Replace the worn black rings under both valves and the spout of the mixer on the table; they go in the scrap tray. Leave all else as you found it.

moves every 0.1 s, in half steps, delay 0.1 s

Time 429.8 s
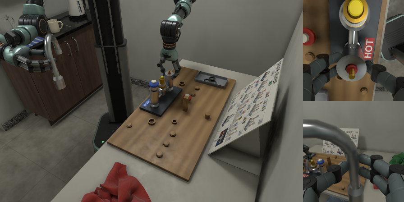C539 R409587409597517482481500402012t500485644i512515645m488514645e357588499 L515648481500600500414500551034t500524644i512474646m488473646e539577556

L500496502t500501500i500499500m500499500
L500492502t500502500i500498500m500498500
L498474502t500502500i500497500m500497500
L500454500t500503500i500496500m500496500
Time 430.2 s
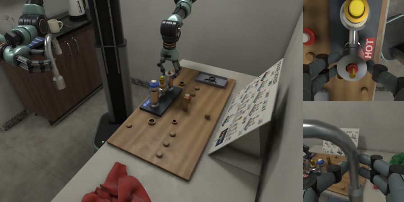C539 R409587409597517482481500402012t500485644i512515645m488514645e357588499 L515647481500600500414500551039t500527644i512472646m488471647e541575555

L514434489t500507500i500494500m500494500
L530428475t500507501i500496500m500496500
L548454459t500505501
L562492447
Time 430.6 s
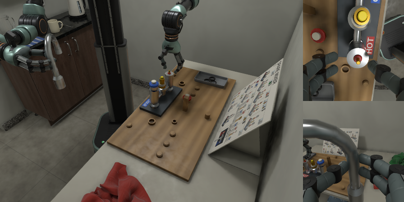C539 R409587409597517482481500402012t500485644i512515645m488514645e357588499 L518636478500600500414500551049t500533645i512467646m488467646e551562549

L560540449
L548574459
L539594467
L533598470
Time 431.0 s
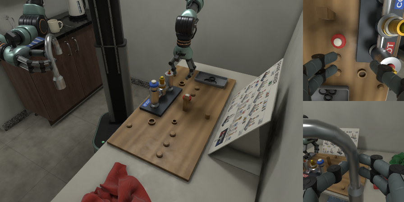C539 R409587409597517482481500402012t500485644i512515645m488514645e357588499 L531644466499600500414499551051t500535645i512467646m488466646e543575543

L527586477
L520562484
L509536492
hold
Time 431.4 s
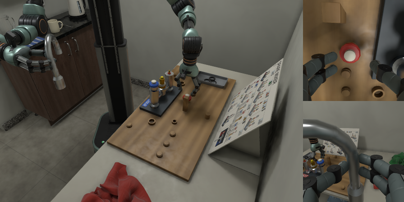C539 R409588409597517482481500402012t500485644i512515645m488514645e357588499 L537661461499600500414499551051t500535645i512467646m488466646e533584539

hold
L499496504
L498498502
L498504500
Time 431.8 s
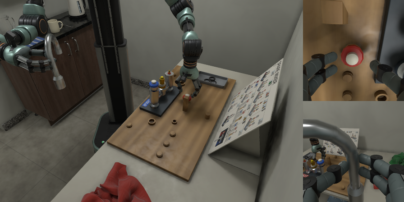C539 R409587409597517482481500402012t500485644i512515645m488514645e357588499 L537661461500600500414500551051t500535645i512467646m488466646e533584539

L498510498
L498516498
L498522500
L499524504
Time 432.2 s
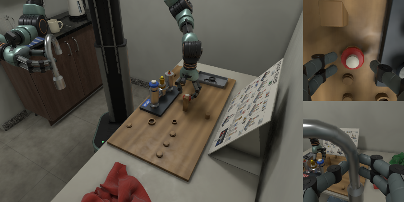C539 R409588409597517482481500402012t500485644i512515645m488514645e357588499 L537664460500600500414500551051t500535645i512467646m488466646e532585538

L498520502
L500512502
hold
hold
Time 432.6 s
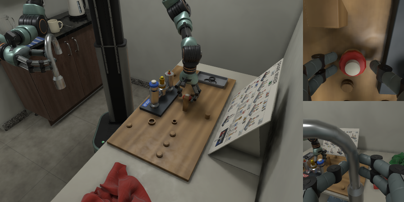C539 R409587409597517482481500402012t500485644i512515645m488514645e357588499 L537668460500600500414500551051t500535645i512467646m488466646e529587537

hold
Lt500492500i500508500m500508500
Lt500488500i500512500m500512500
Lt500488500i500512500m500512500
Lt500496499i500503499m500503499
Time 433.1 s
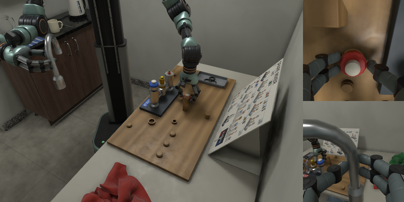C539 R409587409597517482481500402012t500485644i512515645m488514645e357588499 L537668460500600500414500551037t500528646i512473647m488474647e529587537

Lt500481493i500513496m500512496
Lt500467484i500524490m500524490
Lt500462480i500530488m500529488
Li500530488m500529488
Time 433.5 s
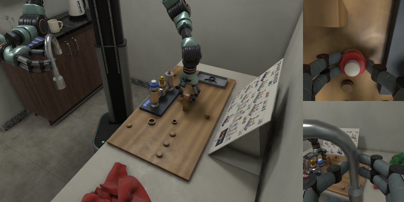C539 R409587409597517482481500402012t500485644i512515645m488514645e357588499 L537668460500600500414500551034t500525645i512474646m488474646e529587537

L496486503t500463480i500532487m500531487
L495466505t500463481
L490440510
L483416519
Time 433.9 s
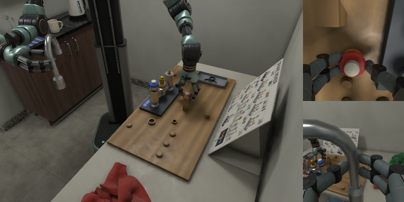C539 R409587409597517482481500402012t500485644i512515645m488514645e357588499 L536662461500600500414500551034t500525644i512474646m488474646e532585539

L474404527
L471400529
L465402532500500500500
L460406537
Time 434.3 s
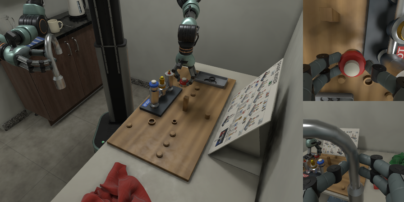C539 R409587409597517482481500402012t500485644i512515645m488514645e357588499 L530642467501600499414501551034t500525644i512474646m488474646e546570544

L451424545
L444448552
L442472554
L450494549
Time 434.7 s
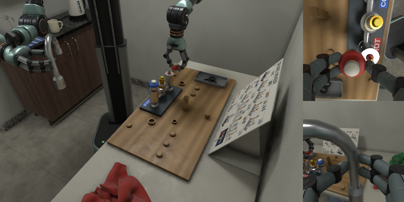C539 R409587409597517482481500402012t500485644i512515645m488514645e357588499 L521631475501600499414501552034t500525644i512474646m488474646e555555544

L465504534
L485502517
hold
hold
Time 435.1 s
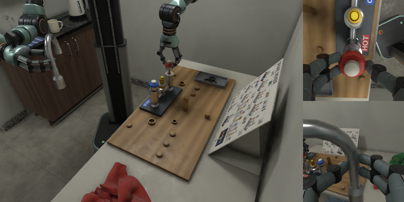C539 R409587409597517482481500402012t500485644i512515645m488514645e357588499 L515631481500600499414501551034t500525644i512474646m488474646e555554547

hold
hold
L499498504
hold
L499500504
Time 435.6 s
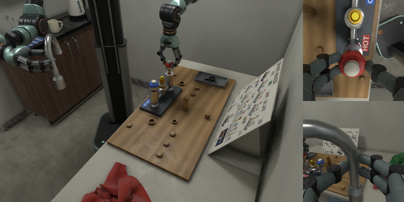C539 R409587409597517482481500402012t500485644i512515645m488514645e357588499 L515632480500600500414500551034t500525644i512474646m488474646e555554547

hold
hold
hold
L499510504
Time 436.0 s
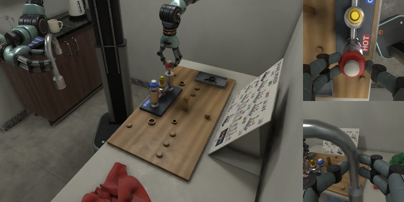C539 R409587409597517482481500402012t500485644i512515645m488514645e357588499 L515632480500600500414501551034t500525644i512474646m488474646e555555547

L499524504
L499526504
L501522504
L500520502
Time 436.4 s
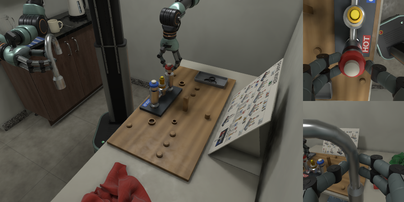C539 R409587409597517482481500402012t500485644i512515645m488514645e357588499 L515636481500600500414500551034t500525644i512474646m488474646e551562551

L498520502
L498524502
L501530504
L501530504
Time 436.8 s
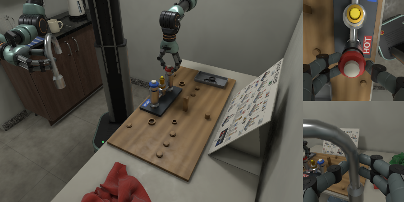C539 R409587410597517482481500402012t500485644i512515645m488514645e357588499 L515639481501600499414501552033t500524644i512474646m488474645e547568552

L502528502
hold
hold
hold
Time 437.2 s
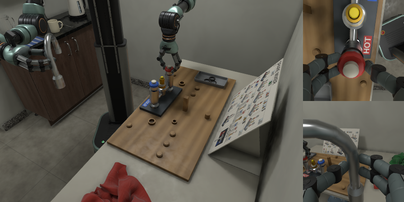C539 R409587410597517482481500402012t500485644i512515645m488514645e357588499 L515639481502600499414502552033t500524643i512473645m488473645e546569553

L502518502
L502510502
L502502502
L500496502
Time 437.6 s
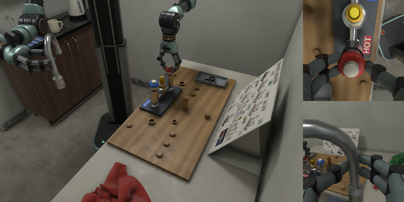C539 R409587410597517482481500402012t500485644i512515645m488514645e357588499 L515639481501600499414502552033t500524644i512473645m488474645e547568553

L500494502502500502500
hold
hold
Lt500463480i500531488m500530488
Lt500471487i500524493m500523493
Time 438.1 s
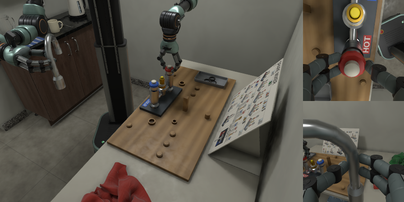C539 R409587409597517482481500402012t500485644i512515645m488514645e357588499 L515638481501600500414500551034t500525644i512474646m488474645e548566552

Lt500489497i500509498m500508498
L500494502t500501500i500499500m500499500
L500494502t500502500i500498500m500498500
L498490502t500503500i500497500m500497500
L498478502t500503500i500496500m500496500
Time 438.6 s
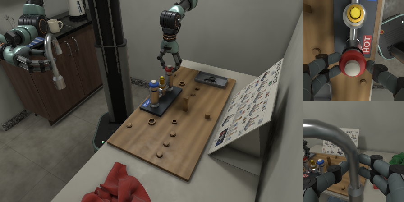C539 R409587409597517482481500402012t500485644i512515645m488514645e357588499 L515638481500600500414500551039t500528645i512472646m488472646e549565551

L496464503t500506500i500495500m500495500
L481450505
L463448506m500497501
L452460504t500502501
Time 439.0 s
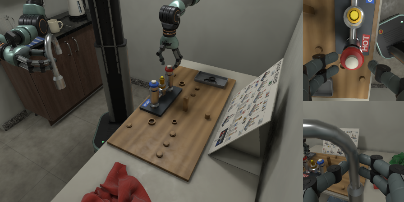C539 R409587409597517482481500402012t500485644i512515645m488514645e357588499 L513630481501600500414500552049t500533645i512467646m488468646e553558547

L452478504
L468490505i500499501
L489496504
hold
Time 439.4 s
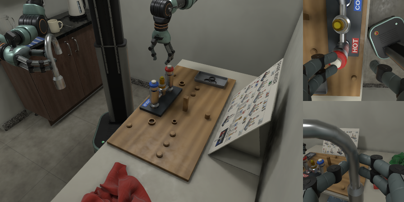C539 R409587409597517482481500402012t500485644i512515645m488514645e357588499 L505626481500600500414500551051t500535646i512466646m488466647e546570549

hold
hold
hold
B500500503
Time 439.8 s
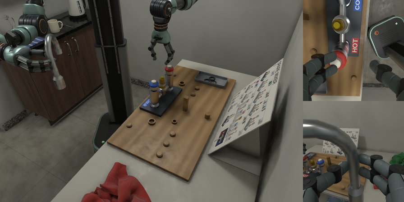C539 R409587409597517482481500402012t500485644i512515645m488514645e357588499 L505626481500600500414500551052t500535646i512466647m488466647e545571550

B500500510
B500500522
B500500534
L501498504 B500500544
